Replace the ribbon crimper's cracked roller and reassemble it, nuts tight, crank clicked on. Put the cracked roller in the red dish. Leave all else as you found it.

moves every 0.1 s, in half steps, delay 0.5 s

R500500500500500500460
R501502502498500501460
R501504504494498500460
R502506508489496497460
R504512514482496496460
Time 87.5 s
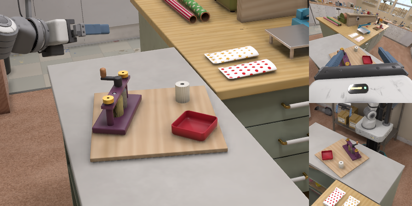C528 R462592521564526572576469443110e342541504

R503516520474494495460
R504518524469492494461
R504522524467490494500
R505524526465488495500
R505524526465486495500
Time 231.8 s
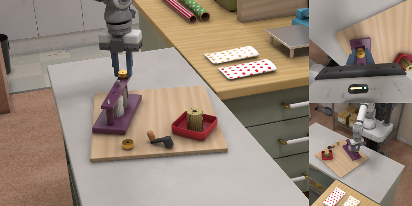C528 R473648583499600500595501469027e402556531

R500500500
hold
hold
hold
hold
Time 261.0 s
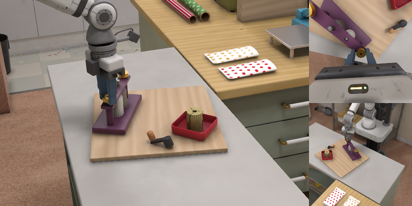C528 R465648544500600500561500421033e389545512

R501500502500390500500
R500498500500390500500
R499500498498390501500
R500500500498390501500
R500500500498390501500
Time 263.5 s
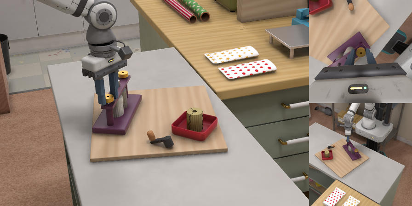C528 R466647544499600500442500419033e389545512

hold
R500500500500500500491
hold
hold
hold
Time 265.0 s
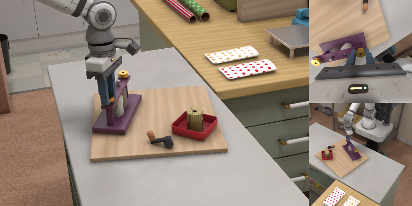C528 R466647544500600499456499410028e388545512

R501500504504612499500
R501500504504610499500
R501500504502610499500
R501500504502612499500
R501500504502612499500
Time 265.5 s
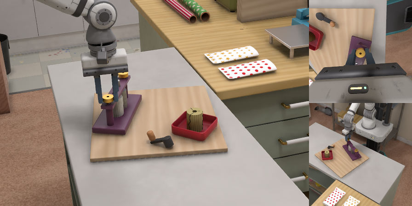C528 R465647544500600499400499493028e389545512

R501500504502612499500
R501500504502612499500
R501500502502612499500
R501500502502612499500
R501500502502612499500
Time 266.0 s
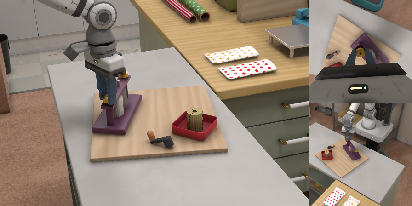C528 R465647544500600500443500582028e389545512

R501500502502610499500
R501500502502610499500
R501500502501610498500
R501500502501610498500
R501500502504610499500
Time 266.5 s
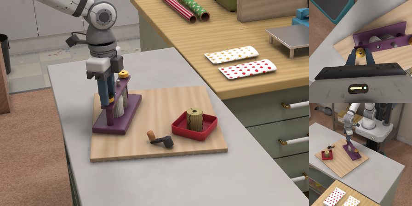C528 R465647544499600499533501595028e389545512

R501500502504610499500
R501500502502610499500
R501500502500610500500
R501500502500602500510
R501500502501564498505
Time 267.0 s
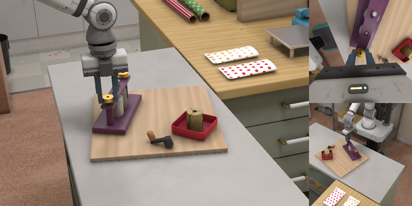C528 R465648544499600499600501510028e389545512

R501500502501524498500
R500500500500504500500
hold
R500498500
hold
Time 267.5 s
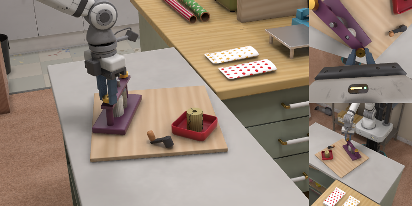C528 R466648544499600500564500423028e389545512

hold
hold
hold
hold
R500500500500454500500
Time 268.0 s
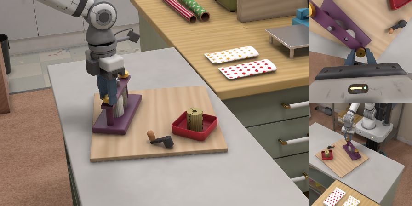C528 R466647544500600500560500420033e389545512

R500500500500408500500
R500500500498390501500
R500500500498390501500
R500500500500390500500
R499500498500390500500
R499500498500390500500
R500500500498390501500
R500500500498390499500
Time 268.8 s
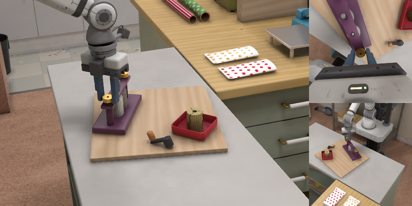C528 R466647544500600500593500464033e389545512

R498498501500390500500
R498498501500390500500
R500500500498390501500
R500500500498390501500
R500500500500390500500
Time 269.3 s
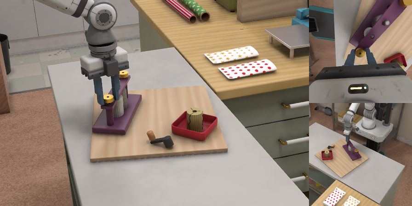C528 R466648544500600500579500562033e389545512

R500500500500390500500
R500500500498390499500
R500500500498390499500
R500498500500390500500
R500498500500390500500
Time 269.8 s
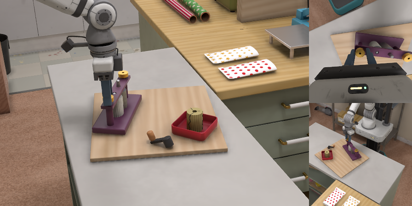C528 R465648544500600500487500599033e389545512

R500500500498390501500
R500500500498390499500
R500500500500390500500
R500500500500390500500
R500500500498390499500
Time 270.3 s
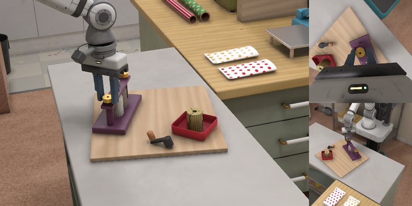C528 R465647544500600500408500539033e389545512

R500500500498390499500
R500498500498390501500
R500500500500392500500
R500500500500398500500
R499500498500436500500
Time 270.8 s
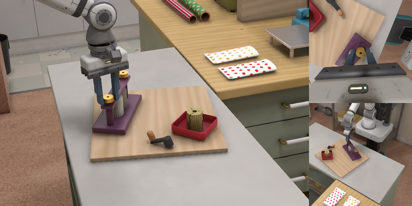C528 R466648544500600500420500440033e389545512

R500500500500478500500
hold
R500498500500500500491
hold
hold
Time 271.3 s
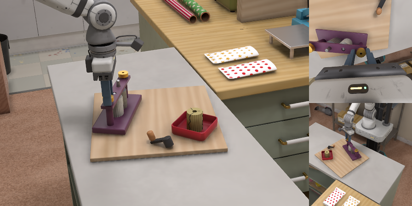C528 R465648544500600500508500400033e389545512

hold
R499500502500508500500
R499500502500546500495
R499500502502588499500
R499500502502608499500
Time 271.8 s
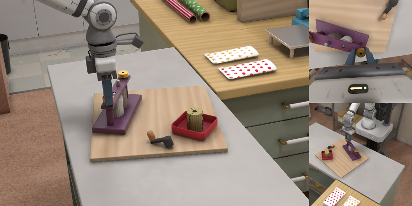C528 R466647544500600500518500402028e389545512

R499500502502610499500
R499500502502610501500
R501500502502612501500
R501500502500612500500
R501500502500610500500
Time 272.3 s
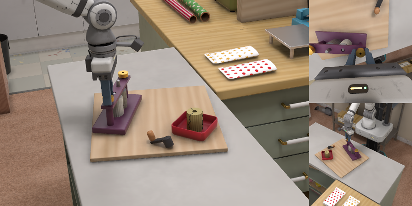C528 R466647544500600500485500401028e389545512

R501500502502610499500
R500500500502612499500
R500500500502610499500
R500500500502610499500
R500500500502610499500
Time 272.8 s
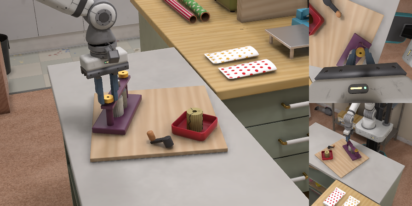C528 R465648544500600500407500463027e389545512

R500500500502610499500
R499500502502610499500
R499500502502610499500
R499500502502610499500
R499500502502610499500
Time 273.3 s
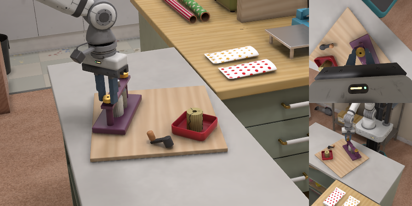C528 R466648544500600500421500561027e389545512

R499500502504610499500
R499500502504610499500
R499500502504610499500
R499500504502610499500
R499500504502610499500
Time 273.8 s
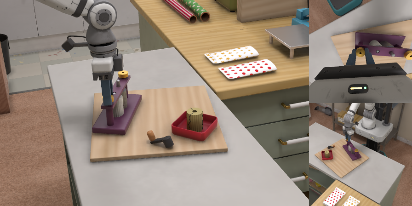C528 R466648544500600499513501599027e389545512

R499500504504610499500
R501500504504610499500
R501500504504610499500
R501500504502610499500
R501500504502602499510
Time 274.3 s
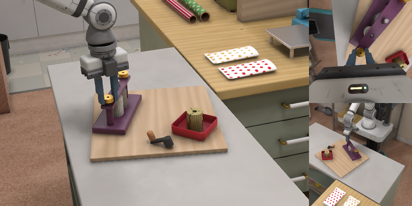C528 R466648544500600499592500540027e389545512

R501500504502564499507
hold
R500500500500504500500
hold
hold
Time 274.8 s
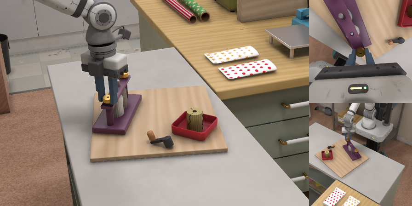C528 R465648544500600499581500441027e389545512

hold
hold
R500500500500454500500
R500500500500410500500
R500500500500394500500
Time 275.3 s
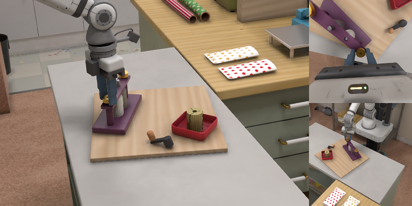C528 R465648544500600500560500420034e389545512

R500500500500392500500
R500500500498392501500
R500498500498392499500
R500498500500392500500
R500500500500392500500
R500500500500392500500
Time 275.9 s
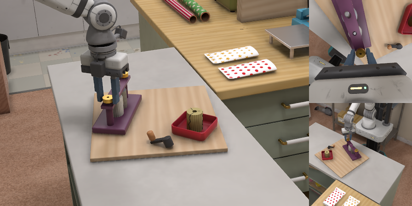C528 R465648544500600500596500472034e389545512

R500500500498392501500
R499500498498394501500
R500500500498392501500
R500500500500392500500
R500500500500392500500
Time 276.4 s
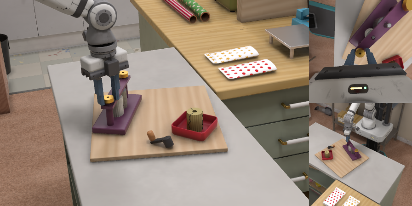C528 R466648544500600500574500567034e389545512

R500500500499392498500
R500498500498392499500
R498498501498394501500
R500500500498394501500
R500500500500392500500
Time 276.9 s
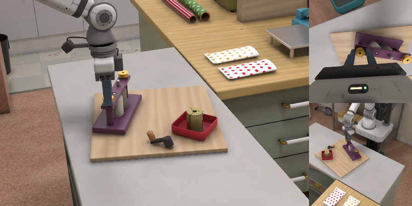C528 R466648544500600500482500598034e389545512

R500500500500392500500
R500500500498392501500
R500500500498392499500
R500500500499392498500
R499498498500392500500
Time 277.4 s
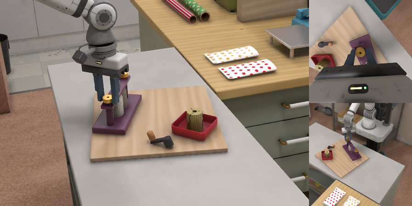C528 R466648544500600500407500537034e389545512

R500498500498392501500
R500500500498394501500
R500500500500394500500
R500500500500400500500
R500500500500436500500
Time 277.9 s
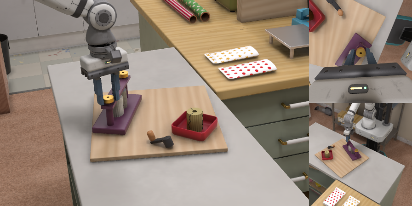C528 R465648544500600500420500440034e389545512

hold
hold
R500500500499500498490
hold
hold
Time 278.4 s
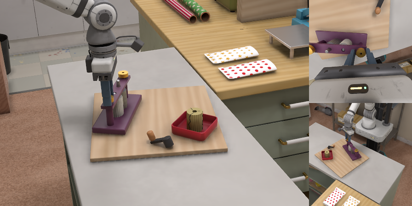C528 R466648544500600500502500400034e389545512

hold
R499498502500508500500
R499498502501546502500
R499498502502586501500
R499498502502604499500
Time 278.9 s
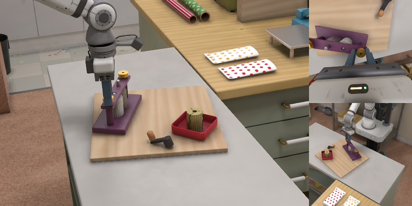C528 R466648544500600500507500400028e389545512

R499498502502608499500
R499498502502610499500
R499498502502610499500
R499498504502608499500
R499498504502608499500
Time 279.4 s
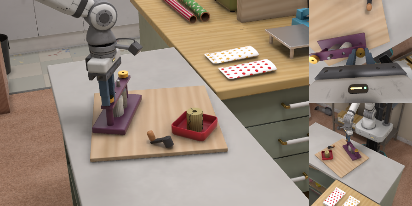C528 R466648544500600500464499407027e389545512

R499498504504610499500
R501498504504610499500
R501498504502610499500
R501498504502610499500
R501498504502608499500
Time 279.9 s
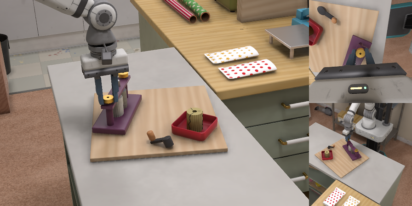C528 R465648543500600499404499471027e389545512

R501498504502608499500
R501498504502610499500
R503498503502610499500
R503498503502608499500
R502498501503608497500
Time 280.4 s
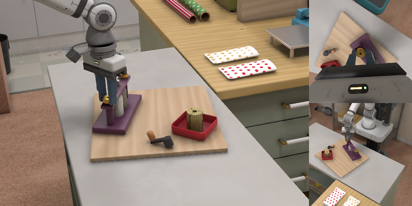C528 R465648544500600499432500574027e389545512

R502498501503610497500
R502498501502610499500
R502500501502608499500
R502500501502608499500
R502500501502608499500
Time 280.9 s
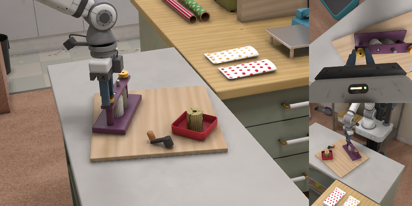C528 R465648544499600499526501596027e389545513

R501500502502608499500
R500500500502608499500
R500500500501608498500
R500500500502608499500
R500500500502600499510
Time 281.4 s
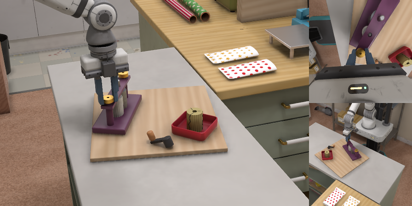C528 R465648544499600499596501527027e389545512

R500500500500562500506
R500498500500522500500
hold
hold
hold
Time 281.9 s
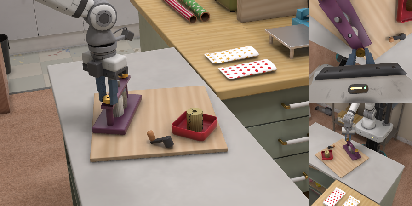C528 R466648544500600500580500440027e389545512

hold
R498500501
hold
R500500500
hold
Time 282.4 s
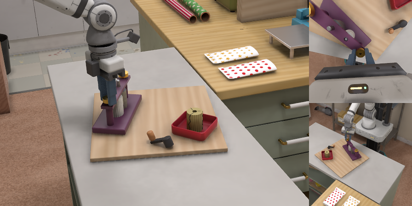C528 R466648544500600500561500420030e389545512

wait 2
R500500500500454500500
R500500500500408500500
R500500500498392501500
R500500500498390501500
R500500500500390500500
R500498500500390500500
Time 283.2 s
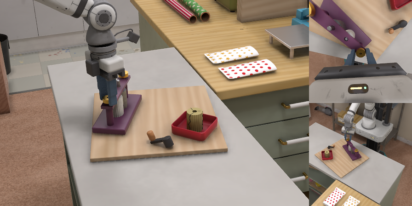C528 R466648544500600500564500423033e389545512

R500498500499390498500
R500500500498390499500
R498500501498390501500
R500500500498390501500
R500500500500390500500
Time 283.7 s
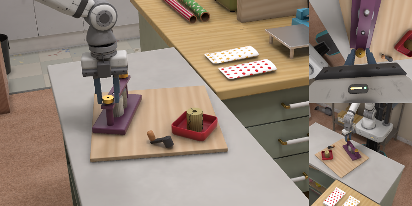C528 R466648544500600500599500514033e389545512

R500500500500390500500
R500498500498390501500
R500500500498390501500
R500500500498390501500
R499500498500390500500
